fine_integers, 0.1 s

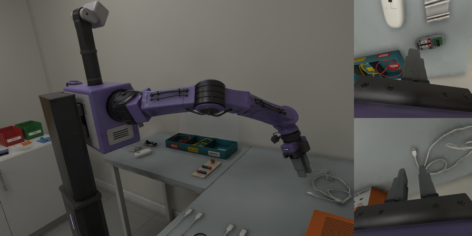R 501 -657 94, 4 -34 -94, 99 -8 7, 25. L 375 257 163, 17 -13 -98, 28 96 -8, 0. Base. Camera -336 -1012 573, 60 76 -26, 76 -64 -12
50075,-65665,9429,20995,19125,-2918,2500,37481,25674,16329,4099,29168,-1534,0,0,0,0

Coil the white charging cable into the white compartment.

51198,-67707,4723,21418,19540,-3364,2500,37569,25670,16285,4097,29179,-1549,0,5,0,0
